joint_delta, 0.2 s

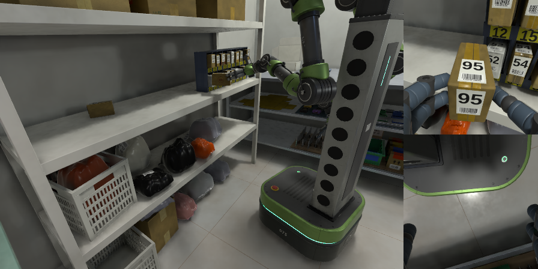R joints -5 -45 100 3 -95 4, 31 -219 525, 0 0 -100, 100 0 0, 126, tips 0 -75 146, 12 74 147, -12 74 147. L joints -22 -29 138 -27 -39 125, 461 222 923, 76 58 -31, 58 -81 -8, 44, tips 0 31 145, 12 -30 147, -12 -30 147. Torso joints 527. Base. Camera -426 1062 1114, 75 -52 -41, -59 -81 -6

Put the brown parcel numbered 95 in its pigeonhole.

R503500500498500498500 L356538471388452623485t500488497i500511498m500511498 B500500500
